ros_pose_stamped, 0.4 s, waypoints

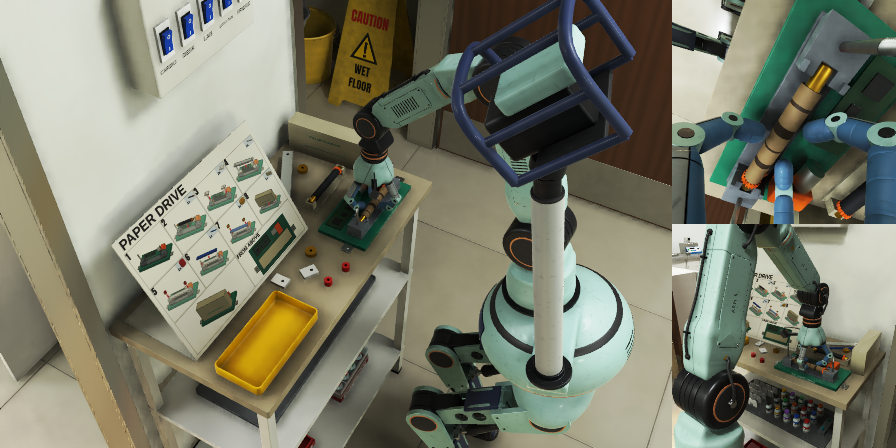R 348 -82 31, 0 0 -100, 98 -18 0, 38, tips 0 -27 133, 24 13 133, -24 14 133. Base. Camera -7 1120 1272, 24 -65 -72, -94 -34 0
pose: {position: {x: 0.3481, y: -0.0820, z: 0.0305}, orientation: {x: 0.768, y: 0.641, z: -0.002, w: 0.000}}
gripper: {position: 0.0382}
thumb: {thumb_x: 0.0000, thumb_y: -0.0267, thumb_z: 0.1327}
index: {index_x: 0.0237, index_y: 0.0135, index_z: 0.1325}
middle: {middle_x: -0.0238, middle_y: 0.0136, middle_z: 0.1329}
base: {forward: 0.0000, left: 0.0000, turn_left: 0.000}

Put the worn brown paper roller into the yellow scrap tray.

pose: {position: {x: 0.3482, y: -0.0819, z: 0.0260}, orientation: {x: 0.768, y: 0.641, z: -0.002, w: 0.002}}
gripper: {position: 0.0311}
thumb: {thumb_x: 0.0000, thumb_y: -0.0217, thumb_z: 0.1327}
index: {index_x: 0.0197, index_y: 0.0115, index_z: 0.1325}
middle: {middle_x: -0.0188, middle_y: 0.0106, middle_z: 0.1329}
